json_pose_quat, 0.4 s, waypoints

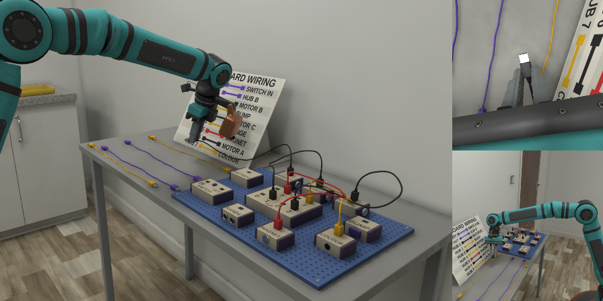R 806 -217 843, 5 33 -94, 100 -5 3, 14. Camera -285 -760 1199, 88 35 -31, 37 -93 0
{"arm": {"position": [0.806, -0.217, 0.843], "rotation": [0.103, -0.712, -0.682, -0.133], "gripper": 0.014}}

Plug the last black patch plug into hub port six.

{"arm": {"position": [0.799, -0.238, 0.928], "rotation": [0.024, -0.597, -0.796, -0.098], "gripper": 0.000}}
